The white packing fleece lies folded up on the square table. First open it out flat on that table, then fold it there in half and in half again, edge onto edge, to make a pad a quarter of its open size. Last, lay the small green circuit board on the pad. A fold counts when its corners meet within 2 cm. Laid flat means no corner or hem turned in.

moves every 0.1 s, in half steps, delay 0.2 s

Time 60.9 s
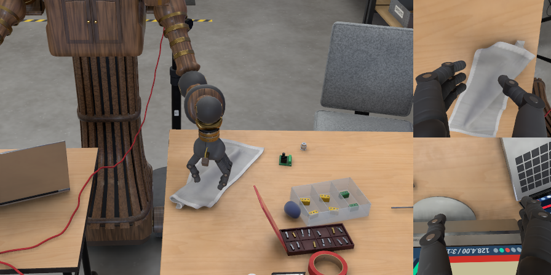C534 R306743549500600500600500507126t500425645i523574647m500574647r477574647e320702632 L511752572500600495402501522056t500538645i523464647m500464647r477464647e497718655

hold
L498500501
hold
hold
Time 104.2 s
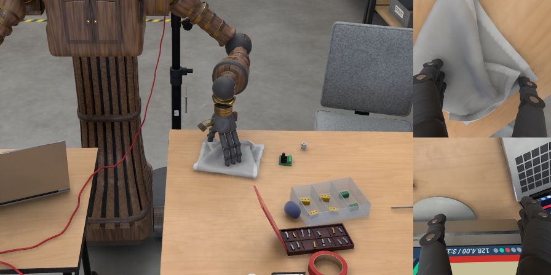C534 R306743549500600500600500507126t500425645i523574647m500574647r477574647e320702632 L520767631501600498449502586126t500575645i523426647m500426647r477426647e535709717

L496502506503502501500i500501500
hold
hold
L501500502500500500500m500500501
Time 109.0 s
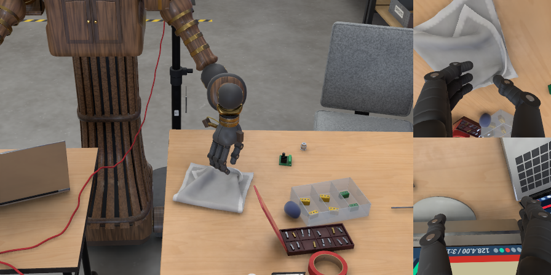C534 R306743549500600500600500507126t500425645i523574647m500574647r477574647e320702632 L524752591501600495573503568030t500525644i523477646m500477646r477477646e515720675

L515496504501536497500
L515498504502536499500
L515498504500536500500
L516496505499536498500
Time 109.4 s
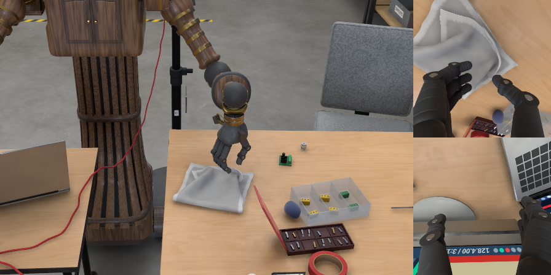C534 R306743549500600500600500507126t500425645i523574647m500574647r477574647e320702632 L528751591501600495589501546035t500527645i523474647m500474646r477474646e517719675

L516496505501534497500
L515498504501532497500
L510498502500520500500
L503498501500506500500
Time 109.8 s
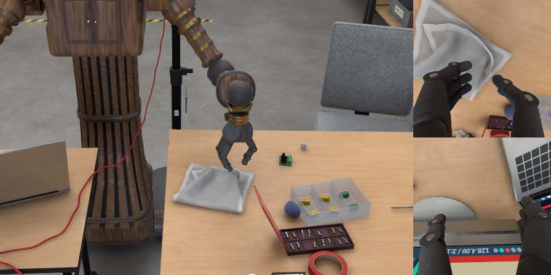C534 R306743549500600500600500507126t500425645i523574647m500574647r477574647e320702632 L531751592501600495598500521036t500527645i523474647m500474646r477474646e520717676

hold
hold
hold
L503500501500508500500
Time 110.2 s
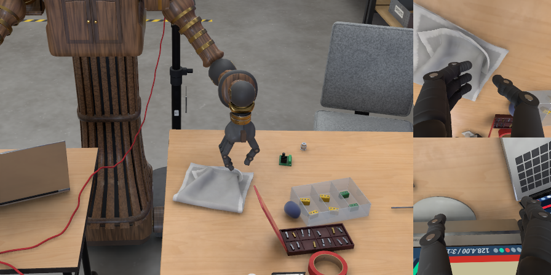C534 R306743549500600500600500507126t500425645i523574647m500574647r477574647e320702632 L532750592501600495599500515036t500527645i523474647m500474646r477474646e520717676

L505500502500514500500
L505498502500510500500
hold
hold
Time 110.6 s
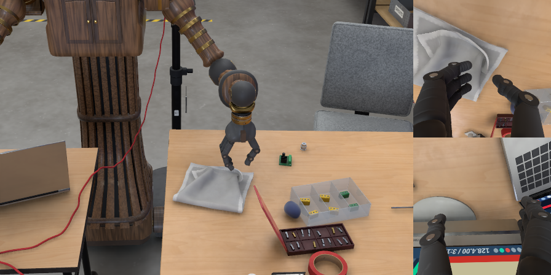C534 R306743549500600500600500507126t500425645i523574647m500574647r477574647e320702632 L533750592501600495600500509036t500527645i523474647m500474646r477474646e521717677

hold
L504506500501502506500
L509514500502502517500
L515518499502502526500
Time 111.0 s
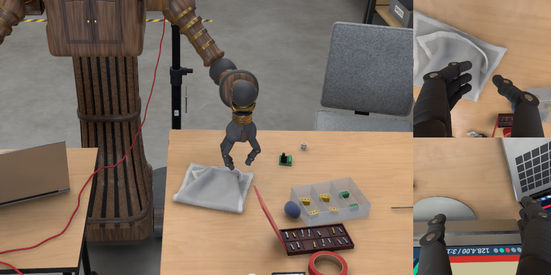C534 R306743549500600500600500507126t500425645i523574647m500574647r477574647e320702632 L533751592499600496600501508036t500527645i523474647m500474646r477474646e521716677

L518522500502504530500
L516522501502504530500
L512522501502504526500
L509524500502502517500
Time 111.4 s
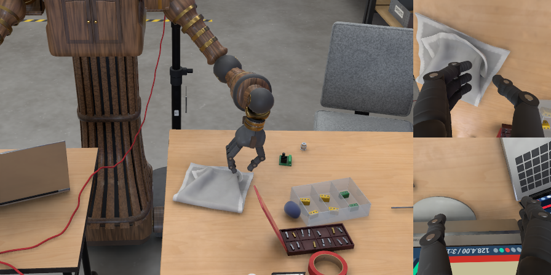C534 R306743549500600500600500507126t500425645i523574647m500574647r477574647e320702632 L536756593478597498597522506036t500527645i523474647m500474646r477474646e525712675

L504528500500502509500
L502530499
L501528502500500500500
L501516502
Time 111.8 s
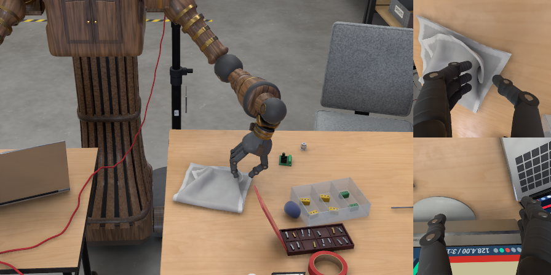C534 R306743549500600500600500507126t500425645i523574647m500574647r477574647e320702632 L537762592469595499595531504036t500527645i523474647m500474646r477474646e524711673

hold
hold
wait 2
L503500496500492500500t500496500i500504500m500504500r500504500
L507500492500484500500t500495500i500505500
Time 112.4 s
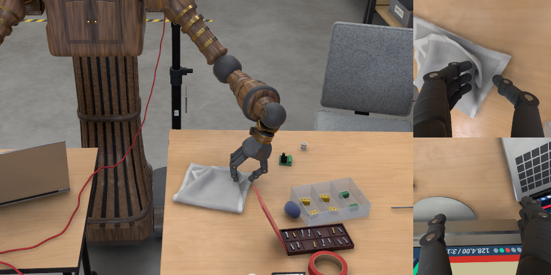C534 R306743549500600500600500507126t500425645i523574647m500574647r477574647e320702632 L537764592469595499595531504036t500527645i523474647m500474646r477474646e524712673

L509500496500482500500i500505500m500504500r500505500
L508500503500482500500t500495500i500505500m500504500r500505500
L503502505500486500500t500495500i500505500m500504500r500504500
L499504503500490500500t500495500i500505500m500504500r500504500
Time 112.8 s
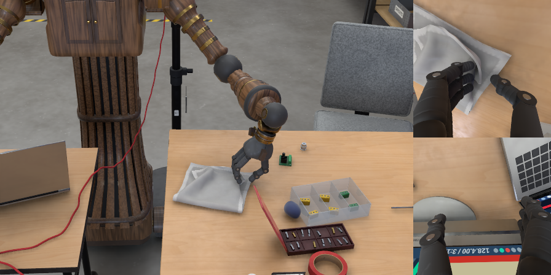C534 R306743549500600500600500507126t500425645i523574647m500574647r477574647e320702632 L539764592470595495594531516027t500523645i523479647m500478646r477479646e525712674

L496506500t500495500i500505500m500504500r500504500
L493504499t500495500i500505500m500504500r500504500
L490502498t500495500i500505500m500504500r500504500
L488500499t500495500i500505500m500504500r500504500
